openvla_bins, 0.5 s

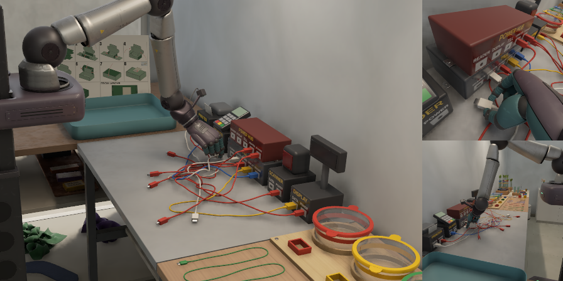R 18 43 2038, 26 75 61, 72 27 -63, 6, tips 15 32 124, 16 61 125, 7 45 63, -10 42 56, -22 42 51. Base. Camera 799, 4 -93 -36

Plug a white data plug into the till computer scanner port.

129 129 122 126 165 142 0 128 128 128 128 128 128 128 128 128 128 129 128 128 128 128 128 128 128
